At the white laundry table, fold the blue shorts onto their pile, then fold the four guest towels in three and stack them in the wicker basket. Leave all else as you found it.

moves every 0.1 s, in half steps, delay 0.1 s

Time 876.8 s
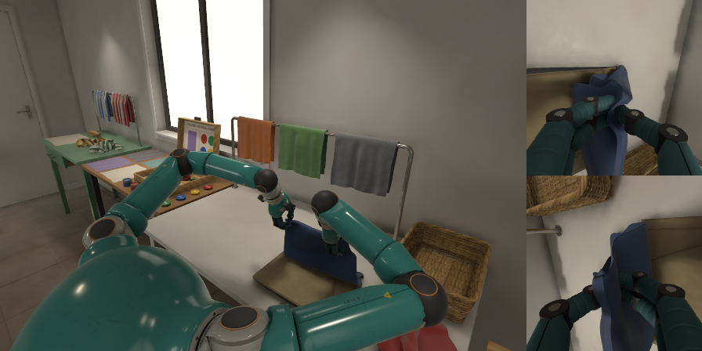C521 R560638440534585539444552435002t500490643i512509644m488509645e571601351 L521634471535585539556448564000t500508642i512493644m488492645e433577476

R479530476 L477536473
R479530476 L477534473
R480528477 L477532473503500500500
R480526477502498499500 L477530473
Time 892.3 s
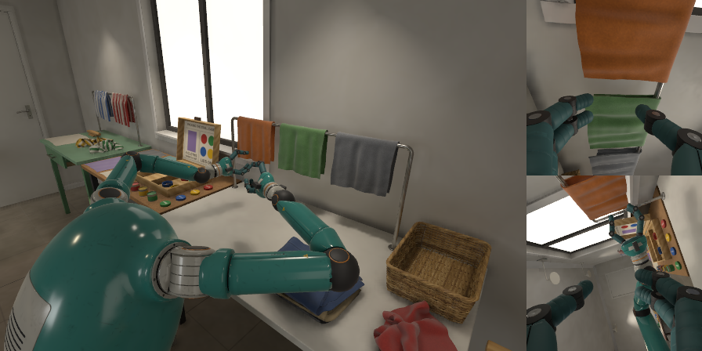C521 R491596502456491590472596496049t500466645i512533647m488533647e542608380 L480608574582488556490401493050t500534646i512467646m488467647e360598539

R583494542520544501500e498486525
R589506537513548500500e498486525
R594518530506550498500
R595524521499552493500
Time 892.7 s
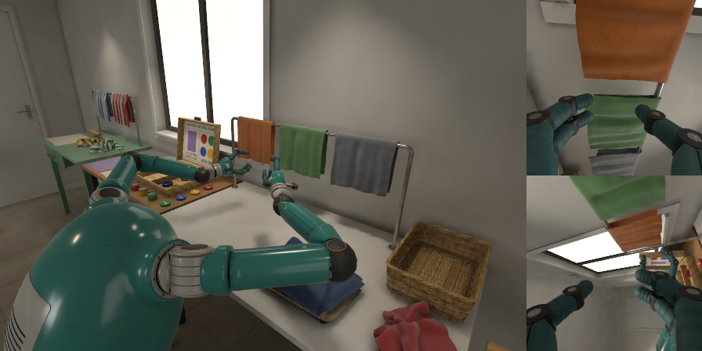C521 R509594512486475596474594521049t500466645i512533647m488533647e542606385 L480608574582488556490401494050t500534646i512467646m488467647e360598539

R591532514494550490500
R585534506491548489500
R578534499488544489500
R570534495487540490500e497486515
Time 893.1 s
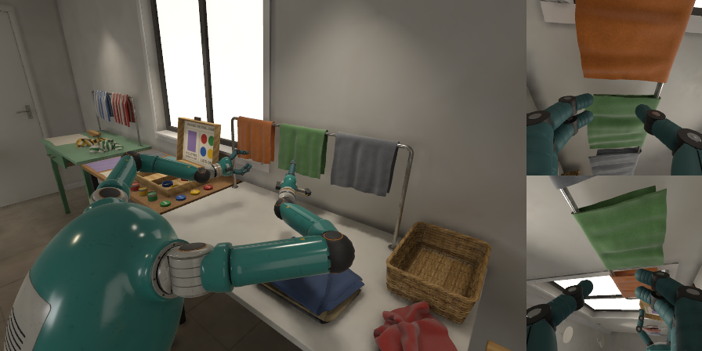C521 R530600515521478595490596525049t500466645i512533647m488533647e542603389 L480607574582488556490401493050t500534646i512467646m488467647e360598539

R559530492487534490500e498486513
R549528490486528493500e498490510
R538524489488522495500e498490507
R526514491490516495500e498494507
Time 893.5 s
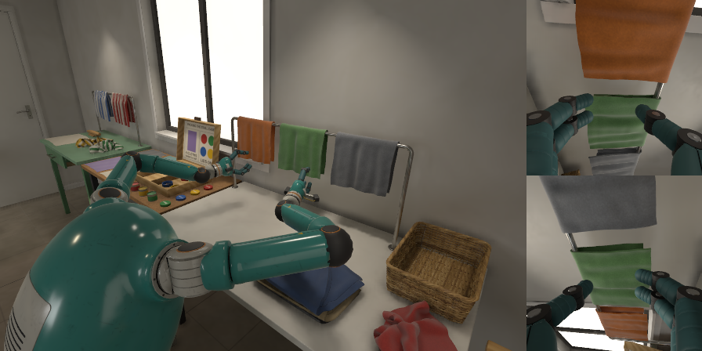C521 R544608513544485589502599516049t500466645i512533647m488533647e541600391 L480608574582488556490401493050t500534646i512467646m488467647e360598539

R516510494495512497500
hold
R503500500
hold
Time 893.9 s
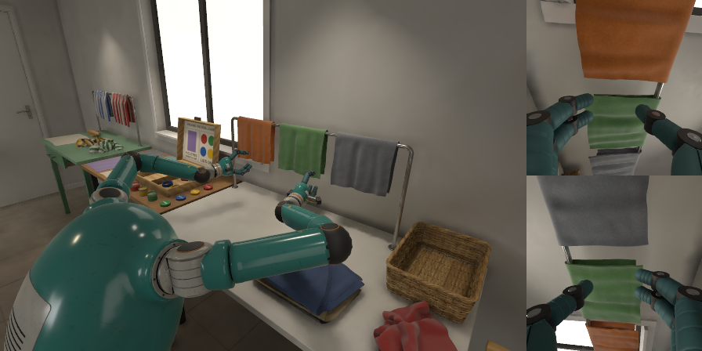C521 R548610512551488585506599511049t500466645i512533647m488533647e541600392 L480608574582488556490401493050t500534646i512467646m488467647e360598539

hold
R498500501i500501500m500501500 Li500499500m500499500
R498502507500502500500t500498500i500502500m500502500 L509502498502498499500t500502500i500498500m500498500
R499502514502502499500t500496500i500504500m500504500 L517504496503496497500t500504500i500496500m500496500
R500504521503504497500t500496500i500504500m500504500 L525504495503494497500t500504500i500496500m500496500
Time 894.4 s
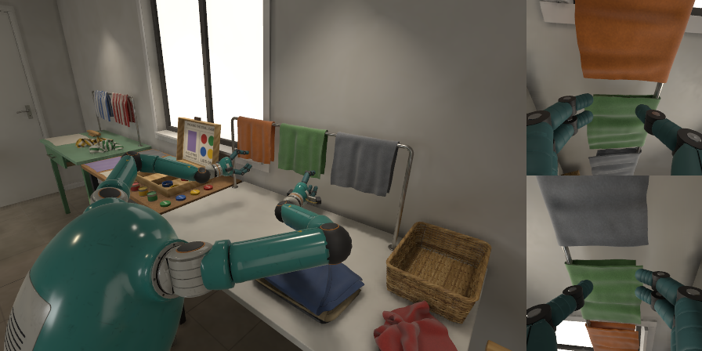C521 R548610512551488585506599511050t500466645i512533647m488533647e541600393 L481607574582488556490401493051t500534646i512467646m488467647e361599539

R498506523503504497500t500496500i500504500m500504500 L529504494503492497500t500504500i500496500
R498506525503504497500t500495500i500505500m500505500 L533506493502492496500t500505500i500495500m500495500
R498504528503506497500 L536506493502492496500m500496500
R498506531503506497500t500494500i500506500m500506500 L536506493503492497500t500506500i500494500m500494500
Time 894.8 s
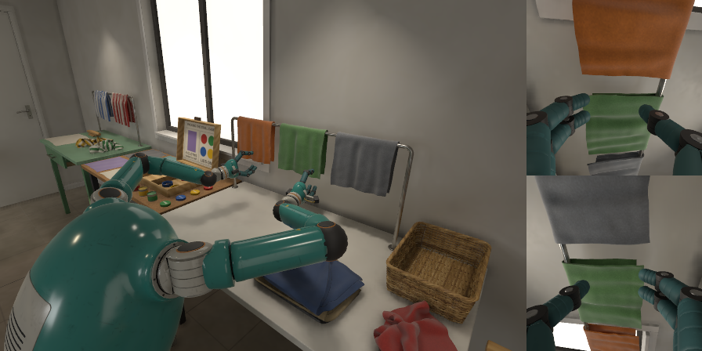C521 R548611517554485583509599513059t500461645i512537647m488537647e540602399 L487608573579485560488401490059t500539646i512463646m488463647e369601541

R496506532503506497500t500497500i500504500m500504500 L538506491503490497500t500503500i500496500m500496500
R496506532504506499500t500493500i500507500m500507500 L539506490505490496500t500507500i500493500m500493500
R498506531506506498500t500497500i500504500m500504500 L540506492505490496500t500503500i500496500m500496500
R498506531505506496500t500492500i500508500m500508500 L539508493502492496500t500508500i500492500m500492500
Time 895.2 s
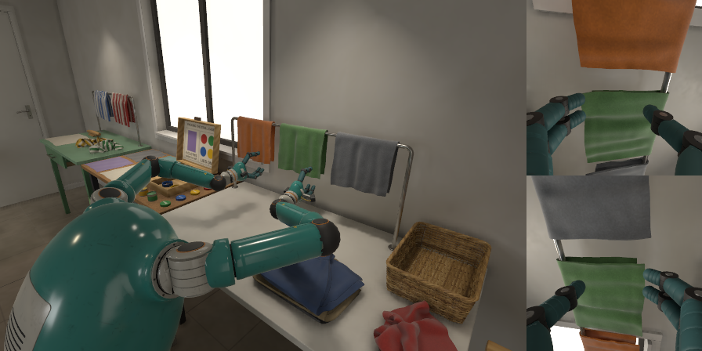C521 R548612524557482580511598515070t500456645i512543647m488543647e538606408 L495610571574481565486402487070t500544646i512457646m488457647e380605541

R498506531503506497500t500497500i500504500m500504500 L538506491502492496500t500504500i500496500m500496500
R498504531503506497500t500492500i500508500m500508500 L538506491505490496500t500508500i500492500m500492500
R498506531503506497500t500497500i500503500m500503500 L536506490505492496500t500503500i500497500m500497500
R498506528503506497500t500493500i500507500m500507500e483506533 L533506493503492497500t500506500i500493500m500493500
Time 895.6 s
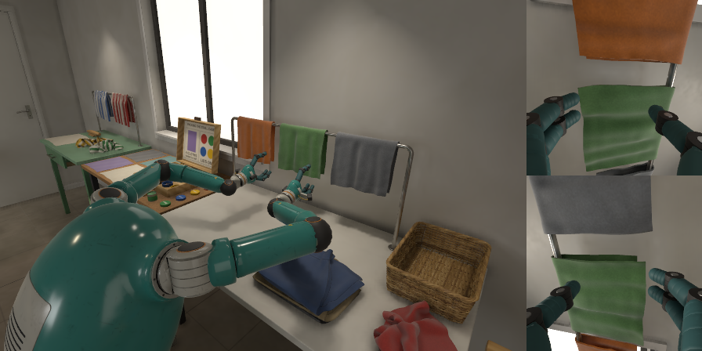C521 R547613531560478577514598517082t500450646i512549647m488549647e535609417 L504611570569477569484403484083t500551646i512451646m488450647e392608539

R498504523503506497500t500498500i500502500m500502500e484504530 L529506494503492497500t500502500i500498500m500498500e542506488
R499502520503504497500t500494500i500506500m500506500 L526504493503494497500t500506500i500494500m500494500
R499504517502502499500 L522502495502496499500
R498504510
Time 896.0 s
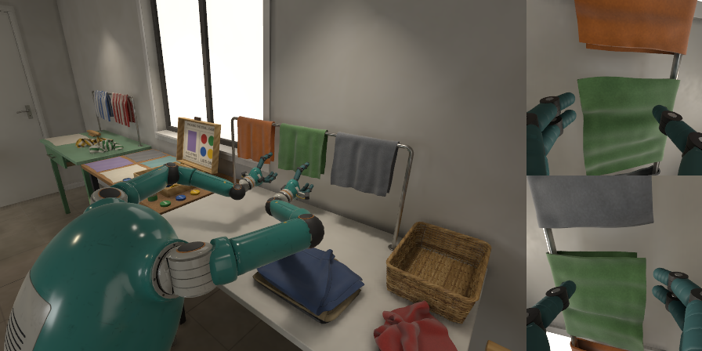C521 R547614537563475574517597519093t500444646i512554647m488555647e532611424 L510612569564474572483403480093t500556646i512446647m488445647e401611536

L502500499
R500500500
hold
hold
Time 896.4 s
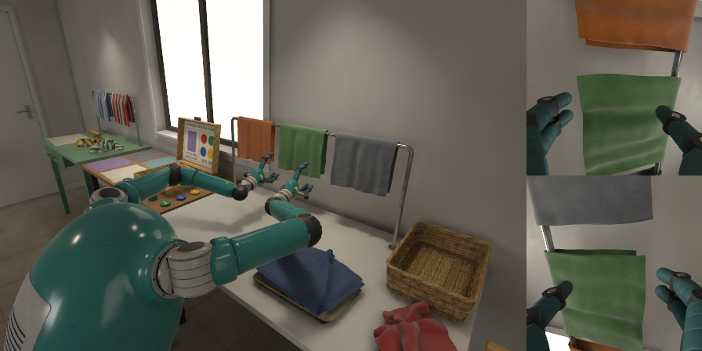C521 R547615538563475573517597519100t500441646i512558647m488558647e531611425 L512612568564474573483403480100t500559646i512442647m488442647e403611536

hold
R507502518502502499500t500503500i500499500m500499500 L513504518t500497500i500502500m500501500
R517504535t500511501i500494501m500494501 L524506534499498498500t500490501i500507501m500506501
R524506543t500505500i500496500m500496500 L531508542t500495500i500505500m500504500
R528504539501500502500i500496500m500496500 L531506539500500500500i500505500
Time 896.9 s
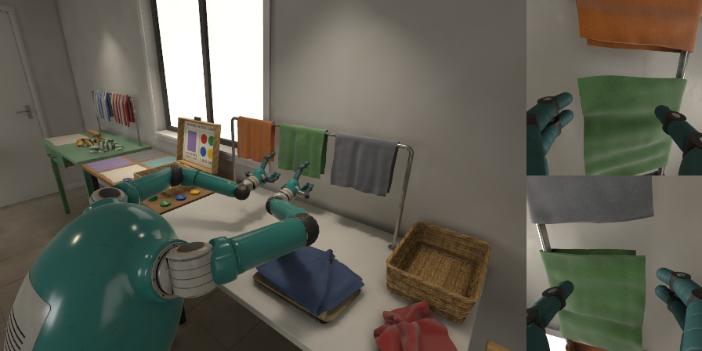C521 R549615542563474573518596520096t500444646i512557647m488557647e529613428 L514613572563474573483403480096t500556646i512444647m488443647e405612534

R529504533t500499499i500497499m500497499 L529504533i500503500m500502499
R526504528i500497499m500497499 L523502527t500500499i500504499m500503499
R517498520t500502500i500496500m500496500 L518498518t500498500i500504500m500504500
R509492513t500503500i500495500m500495500 L510492512t500497500i500505500m500505500
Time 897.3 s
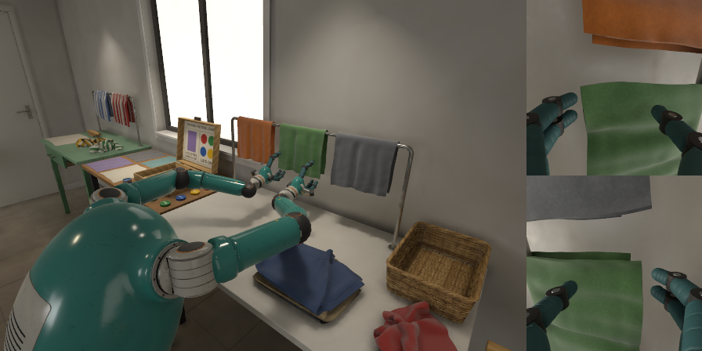C521 R555616549564473572517596520087t500447646i512551647m488552647e524615434 L521614580563474573483403480088t500554646i512449647m488448647e412614531

R504488505t500504500i500495500m500495500 L504488505t500496500m500505500
R500486500i500495500m500495500 L500486500i500505500m500505500
R499486498t500503500i500495500m500495500 L499486498t500497500m500505500
R499488496t500507500i500495500m500495500 L497488497t500493500i500505500m500505500
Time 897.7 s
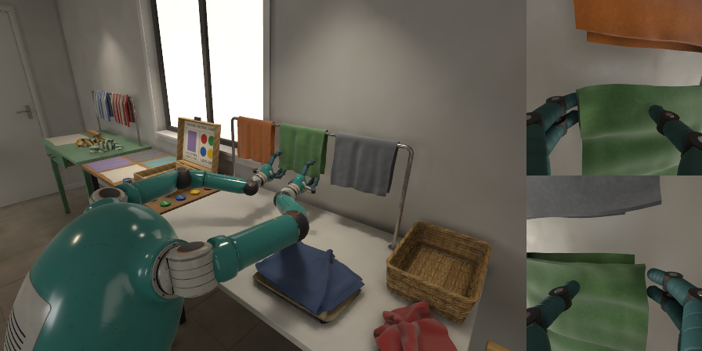C521 R556614551564474573517596520079t500450645i512546646m488546647e523614435 L522612581563474573483403481080t500550646i512454647m488453647e413613531

R496490493t500503500i500495500m500495500 L495490494t500497500i500504500m500505500
R493492492t500507500i500495500m500495500 L493492492t500493500i500505500m500505500
R492494494i500495500m500495500 L493494492t500498500i500504500m500505500
R492496494t500520497i500484498m500484498 L492498494t500497500
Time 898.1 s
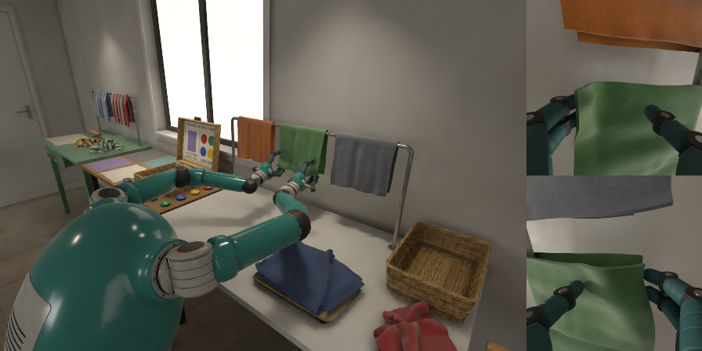C521 R555611550564474572517596520069t500455645i512541647m488541647e524613434 L521610580563474573483403481070t500545646i512459647m488458647e412612532

R495498494t500501500i500499500m500499500 Lt500498500m500502500
Rt500514498i500489499m500489499 L499500498t500490499i500507499m500507499
Rt500494501i500506501m500506501 Lt500497500i500501500m500501500
Lt500494499i500506499m500506499
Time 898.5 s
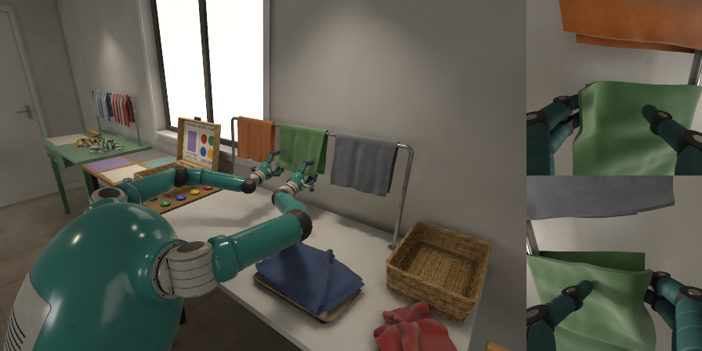C521 R554611549564474572517596520051t500465645i512533646m488534646e525612433 L520609579563474573483403481062t500541646i512462646m488462647e410612532

Lt500502500i500497500m500497500
Lm500498500
hold
hold
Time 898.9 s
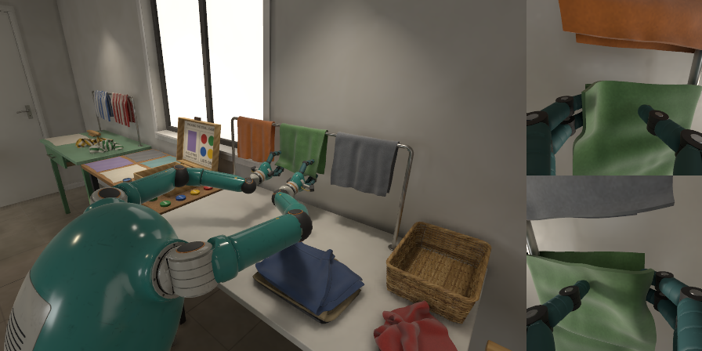C521 R554611549564474572517596520058t500462645i512537647m488537647e525612433 L520609579563474573483403481057t500538645i512464646m488464646e410612532

hold
hold
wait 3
R502502499t500505500i500495500m500495500 L500504500t500499500i500500501
R503504500e500494500 L500506500t500492499i500506500m500506500e502496499
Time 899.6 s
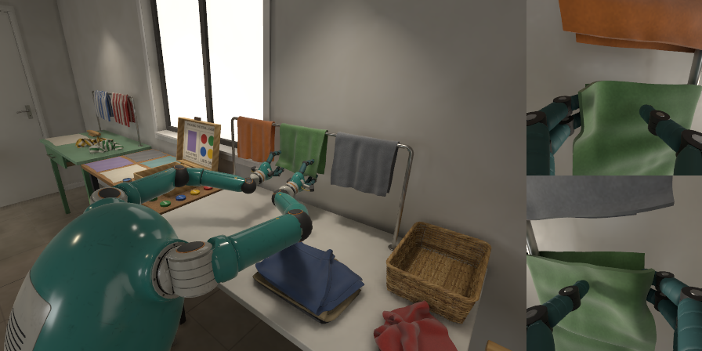C521 R554611549564474572517596520059t500461645i512537647m488538647e525612433 L520609579563474573483403481060t500539645i512462646m488463646e410612532

R503506500t500505500i500495500m500495500 L501506502t500497500i500503500m500503500
R501504502t500505500i500495500m500495500 L501504502t500495500i500505500m500505500
R500506500t500505500i500495500m500495500 L501506502t500496500i500505500m500505500
R500506500t500505500i500495500m500495500 L501506502t500496500
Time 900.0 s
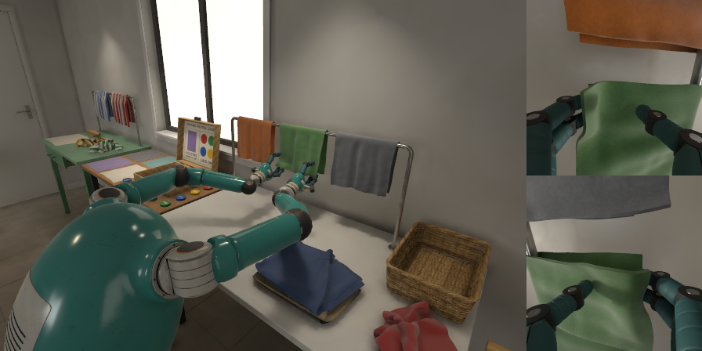C521 R555612549564474572517596520049t500466645i512533647m488533647e525612433 L520611579563474573483403481052t500535645i512465646m488466646e411612532

R501506502t500505500i500495500m500495500 L501506502t500496500i500505500m500505500
R501506502t500505500i500495500m500494500 L500506500t500496500i500505500m500505500
R501506502t500505500i500495500m500495500 L500508500t500496500i500505500m500505500
R501506502t500505500i500495500m500495500 L501508502t500492500i500508500m500505500
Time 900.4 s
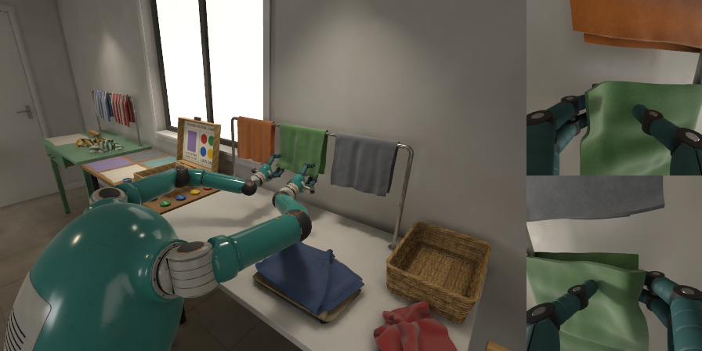C521 R555613549564474572517596520037t500472645i512527647m488527647e525612433 L521612579563474573483403481042t500530645i512471646m488471646e411612532

Rt500505500i500495500m500494500 L501506502t500496500i500505500m500504500
R501504502t500505500i500495500 L501506502t500493500i500505500m500504500
R501506502t500505500i500495500m500494500 L501506502i500505500m500504500
R500508500t500505500i500495500m500494500 L501506502m500508500
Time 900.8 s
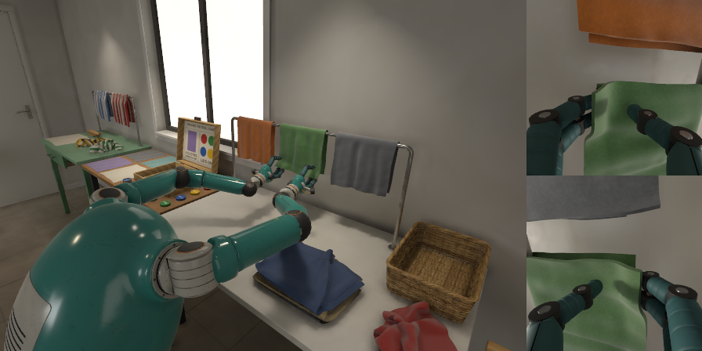C521 R555614549564474572517596520025t500478645i512521647m488521647e525613434 L521613580563474573483403481030t500523645i512477646m488476646e412613531

R500506500t500505500i500495500m500494500 L501506502t500496500i500505500m500504500
R500506503t500505500i500495500m500494500 L501506502t500496500i500505500m500508500
R500506503t500505500i500495500m500494500 L500506500i500505500m500505500
R501506502t500505500i500494500m500494500 L500506500t500496500i500505500
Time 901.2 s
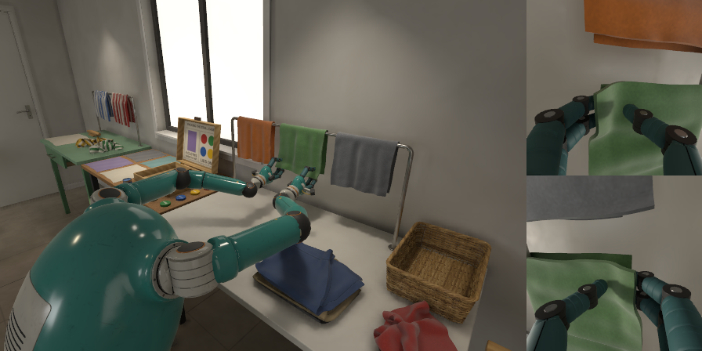C521 R555615549564474572517596520014t500484645i512516647m488514647e524614434 L521615580563474573483403481019t500518645i512482646m488482646e412614531

R503506500t500505500i500494500m500494500 L501506502t500496500i500505500m500505500
Rt500505500i500494500m500494500 L503506500i500505500m500505500
R500502500t500505500i500494500m500494500 Lt500496500i500505500
Rt500505500i500494500m500494500 Lt500496501i500505500m500505500
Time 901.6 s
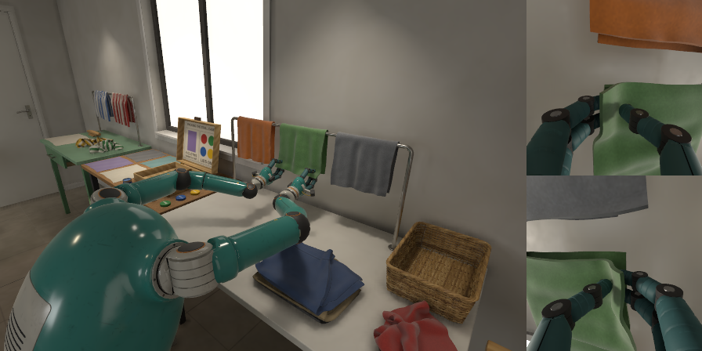C521 R555617550564474572517596520002t500490645i512510647m488508647e524615434 L521616580563474573483403481009t500514645i512488647m488488647e412615531

Rt500506499i500494499m500493499 L498500501i500505500m500505500
Rt500502499i500493499 Lt500496500i500505500m500505500
Rt500509496i500492497m500491496 Lt500494500i500505500m500505500
Rt500522489i500483492m500482491 Li500506500m500505500
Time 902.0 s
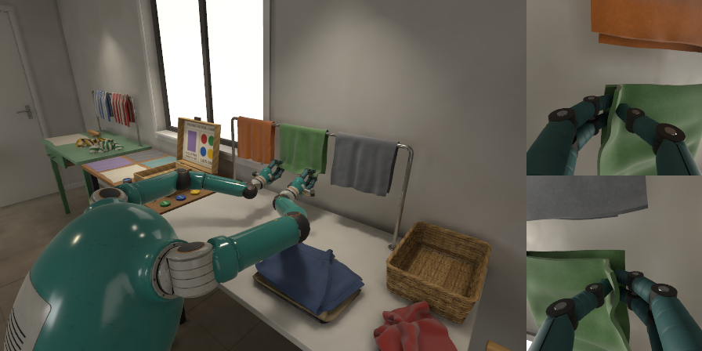C521 R555617550564474572517596520000t500490647i512506648m488506649e524615434 L521616580563474573483403481000t500510646i512493647m488493647e412615531

Rt500533479i500476485m500474484 Lt500493499i500506499m500506499
Rt500535477i500473484m500472483 Lt500487494i500511495m500510495
Ri500474484m500472483 Lt500474485i500520489m500520489
Lt500465476i500529483m500528483
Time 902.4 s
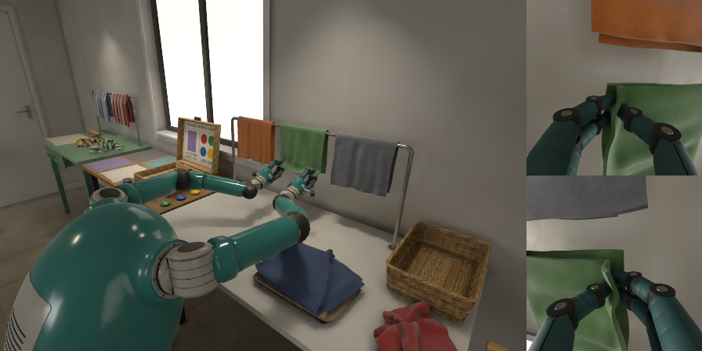C521 R555617550564474572517596520000t500492646i512504647m488504647e524615434 L521616580563474573483403481000t500509647i512494648m488494648e412615531

Lm500527484
hold
R492492491498500501500 L492492491498500501500
R482484479495500504500 L483484480497500503500
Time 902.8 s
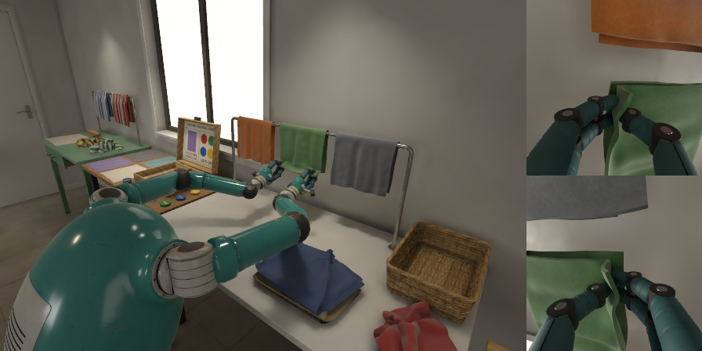C521 R555617550564474572517596520000t500492646i512504647m488504647e524615434 L521616580563474573483403481000t500507646i512497647m488497646e412615531

R475476471495500504500 L477476473495500504500
R474474470495500504500 L474474470495500504500
R471472469494498505500 L473472468495500504500
R470472468494498505500 L473474468494500505500
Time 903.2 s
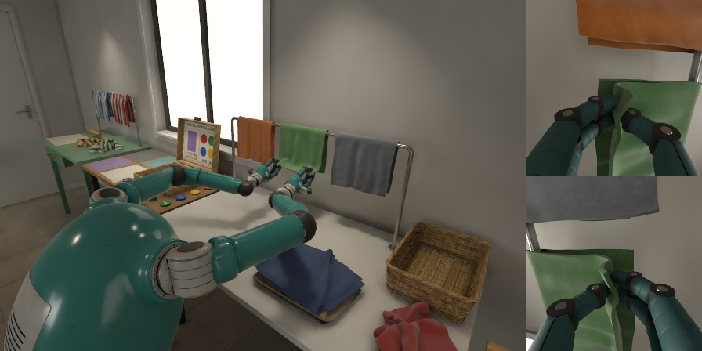C521 R551612544564478573515598517000t500492646i512504647m488504647e528610429 L517612575564478574485402483000t500507646i512497647m488497646e407611534

R470472465494500505500 L471472467494500505500e471462509
R469472464491500508500 L469470464492500507500e472460508
R469468464489500509500 L469468464489500509500
R467466462488500510500e509456474 L467466462488500510500
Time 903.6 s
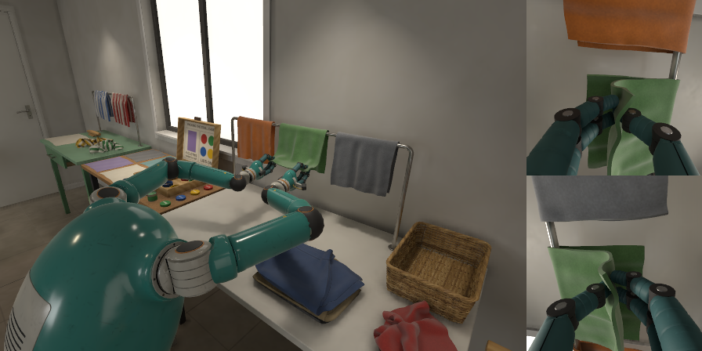C521 R544606536565485575510599511000t500492646i512504647m488504647e532604423 L510606567565484575490401488000t500507646i512497646m488497646e400603536

R465462462488500510500e505450478 L466462461488500510500
R465464459488500510500 L463464460486500512500
R465466459488500510500 L463466460486498512500
R465468459486500512500 L465468459488498510500
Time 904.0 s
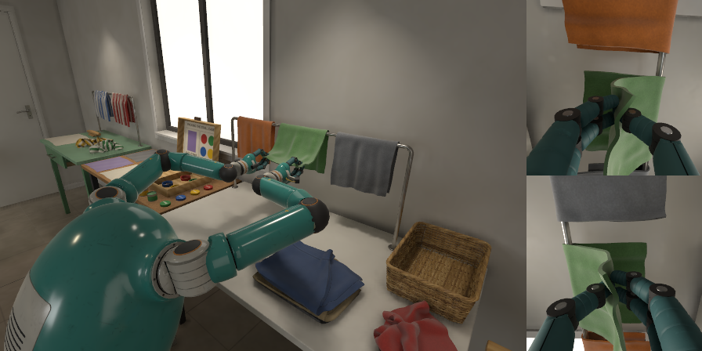C521 R536599528565497576502600502000t500492646i512504647m488504647e533594417 L502598558566497575498400497000t500507646i512497646m488497646e393595537

R463472458486500512500 L465472456486500512500
R461478457486500512500 L463476458485500510500i500525485
R461484457486502512500 L463484458485500510500
R463490458486502512500 L463490458485500513500
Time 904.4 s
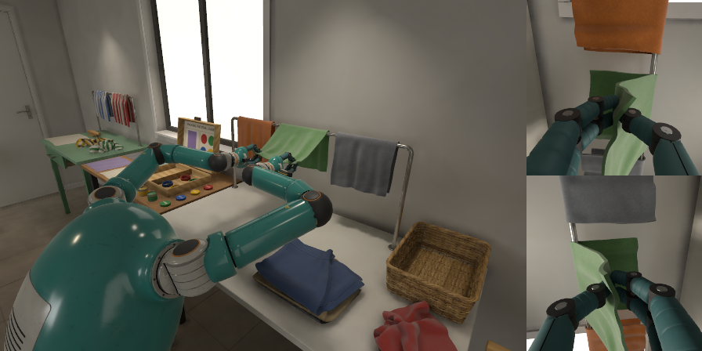C521 R528593518565510576494599492000t500492646i512504647m488504647e533587413 L494592549565510575506400507000t500507646i512497646m488497646e389588537

R475494471489500509500 L475496471489500509500
L491498489
L500500500
hold
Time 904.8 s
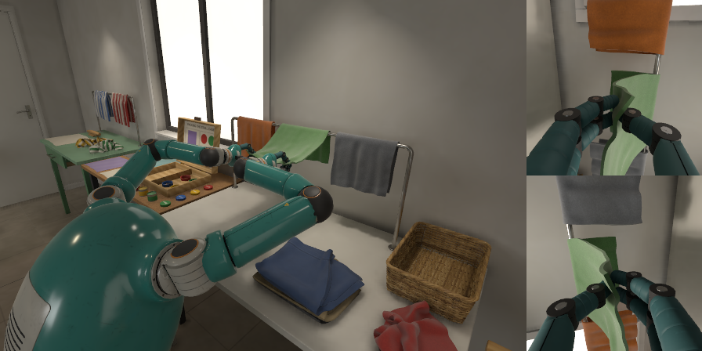C521 R522592512564520574488598485000t500492646i512504647m488504647e533583411 L488591542565519574512402514000t500507646i512497646m488497646e386584536

hold
hold
hold
hold
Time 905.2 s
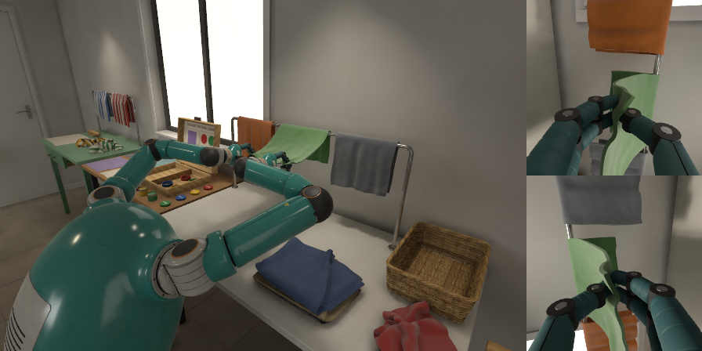C521 R522592512564520574488598485000t500492646i512504647m488504647e533583411 L489591542565519574512402514000t500507646i512497646m488497646e387584536

hold
R490496488497500505500 L491496489495500504500
R479494476492500509500 L480492477491498508500e493474492
R473490468489500509500 L473490468489498509500e491472492
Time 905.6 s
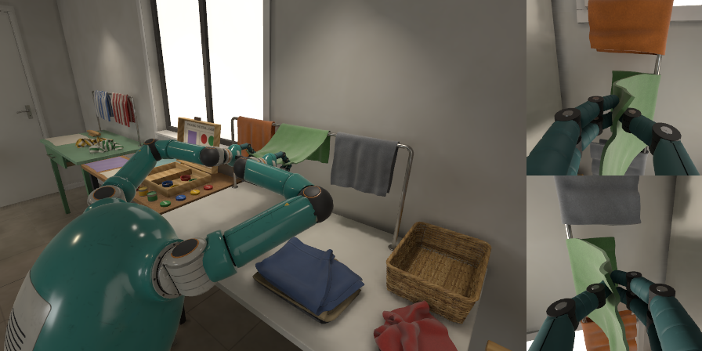C521 R522592511564521574486598484000t500492646i512504647m488504647e533583411 L488591542564521574513402516000t500507646i512497646m488497646e386584536

R470492465488500510500 L472492464488500510500
R470492465488500510500 L471492467486500512500
R470494465486500512500e492474491 L470492465485500513500
R469494464486502512500 L469494464485500513500
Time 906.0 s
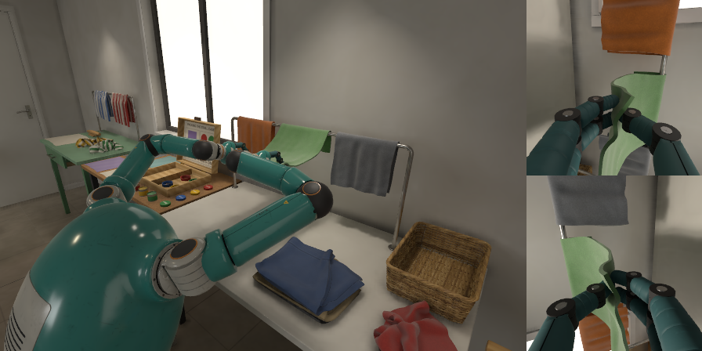C521 R515590504562532572479595476000t500492646i512504647m488504647e532579409 L482589534562532572521405524000t500507646i512497646m488497646e384578534

R467496462486502512500 L467496462485500513500
R466498463486500515500 L467498462485500513500
R469500464486500515500 L469498461485500513500
R469502464485500513500 L470500462486498512500
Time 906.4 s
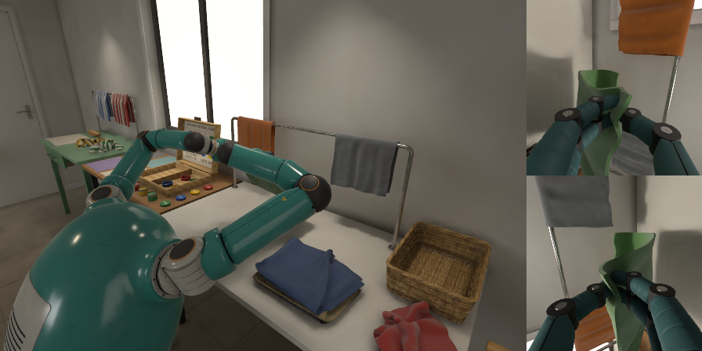C521 R508590495558545568470589466000t500492646i512504647m488504647e530574408 L474589526559545567530411534000t500507646i512498646m488497646e383574533

R470502465486500512500 L470502465486498512500
R470504468486500512500 L471506467486500512500
R472506471488500510500e489476491 L473506468486500512500
R477508473488500510500e488470484 L475506471488500510500
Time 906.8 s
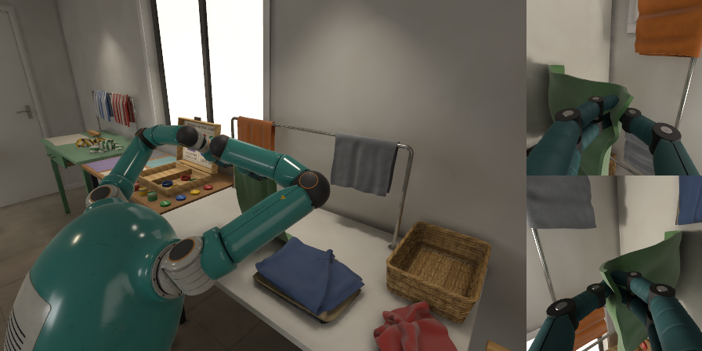C521 R501590487554557562462582457000t500492646i512504646m488504647e529571407 L467590518554557562537418543000t500507646i512498646m488497646e383571531

R479506476489500509500e492478488 L479504473491500508500
R488504486 L488504484494500505500
R496502495
hold
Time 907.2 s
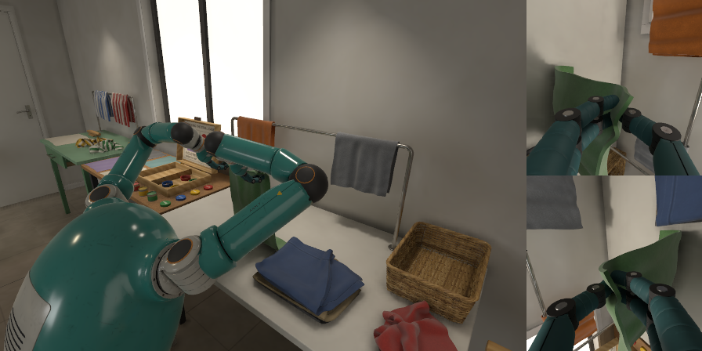C521 R497592482550564558458577452000t500492646i512504646m488504647e527567405 L463591513550564558542423548000t500507646i512498646m488497646e383569530

hold
hold
hold
hold
